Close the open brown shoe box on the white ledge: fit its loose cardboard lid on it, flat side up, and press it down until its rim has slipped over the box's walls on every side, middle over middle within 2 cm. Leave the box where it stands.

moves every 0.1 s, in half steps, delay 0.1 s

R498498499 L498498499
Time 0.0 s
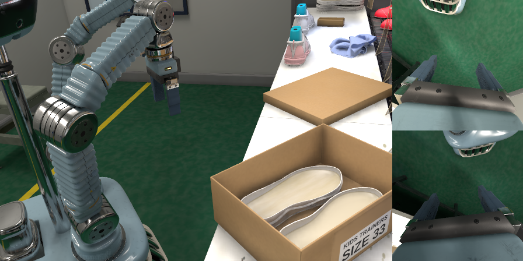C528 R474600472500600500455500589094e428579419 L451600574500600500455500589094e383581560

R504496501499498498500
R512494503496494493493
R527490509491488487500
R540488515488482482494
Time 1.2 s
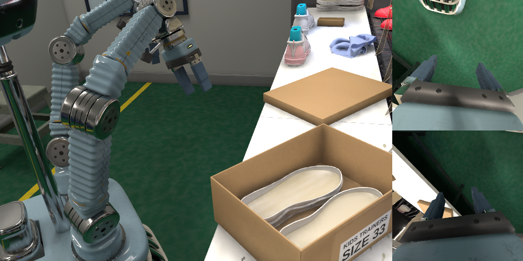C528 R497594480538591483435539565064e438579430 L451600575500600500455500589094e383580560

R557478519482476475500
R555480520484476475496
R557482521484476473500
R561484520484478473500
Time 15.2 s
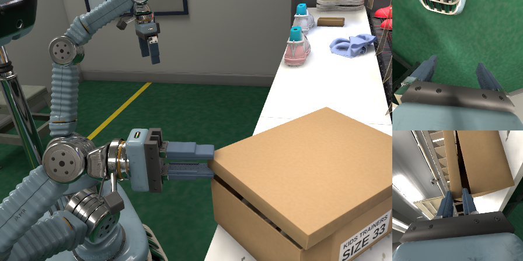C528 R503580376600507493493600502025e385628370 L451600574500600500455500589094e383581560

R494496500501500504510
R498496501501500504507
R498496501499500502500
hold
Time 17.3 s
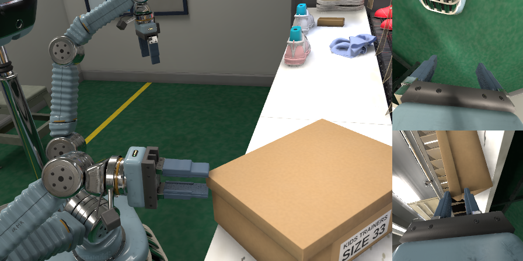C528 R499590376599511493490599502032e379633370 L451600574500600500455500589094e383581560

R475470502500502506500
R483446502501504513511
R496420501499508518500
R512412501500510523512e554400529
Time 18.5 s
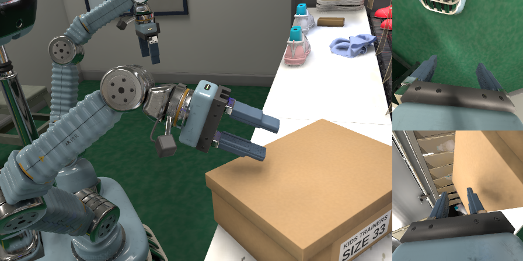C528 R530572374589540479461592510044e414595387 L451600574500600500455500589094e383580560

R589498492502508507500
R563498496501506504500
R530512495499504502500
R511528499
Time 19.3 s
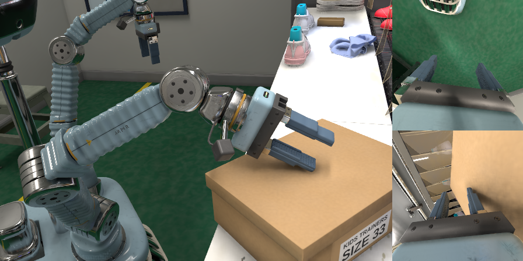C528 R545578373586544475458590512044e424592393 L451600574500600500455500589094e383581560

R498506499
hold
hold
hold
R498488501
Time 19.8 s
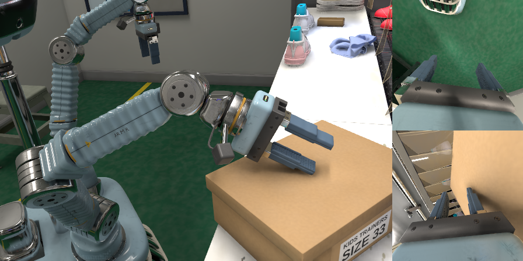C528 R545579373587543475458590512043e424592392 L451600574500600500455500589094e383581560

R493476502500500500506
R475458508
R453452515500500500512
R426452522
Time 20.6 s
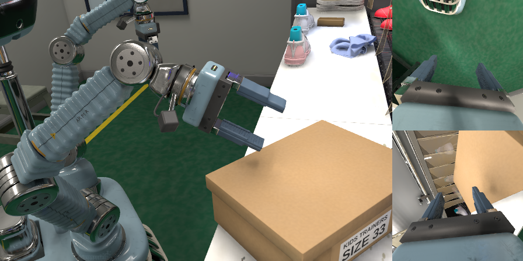C528 R521566380587543475458590512076e411594389 L451600574500600500455500589094e383581560

R398466533500500500504e453510492
R419474526
R444480516
R469490508
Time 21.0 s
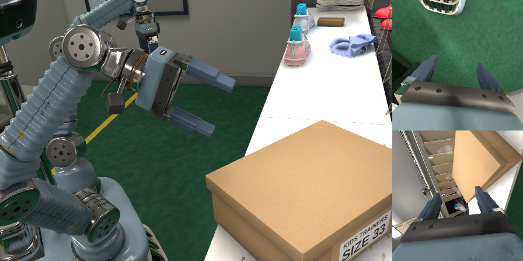C528 R506562385587543475459590512080e404595388 L451600574500600500455500589094e383581560

hold
hold
hold
hold
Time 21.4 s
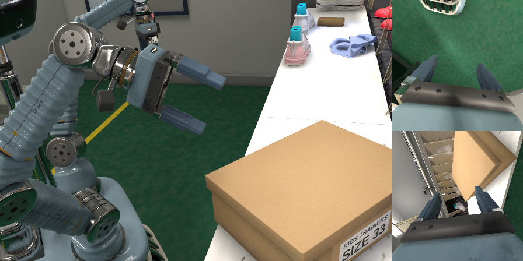C528 R504561386587543475458590512080e403596388 L451600574500600500455500589094e383581560

hold
hold
hold
hold
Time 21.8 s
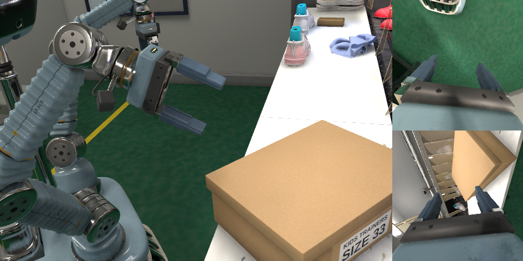C528 R504561386586543475458590512080e403596388 L451600574500600500455500589094e383581560

hold
hold
hold
hold
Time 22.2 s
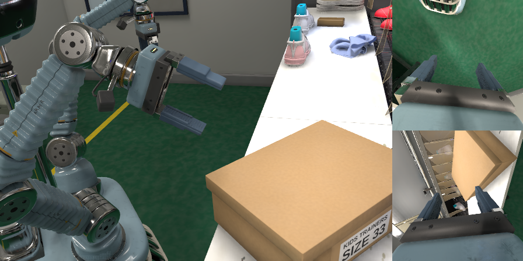C528 R504561386586543475458590512080e403596388 L451600574500600500455500589094e383581560

done
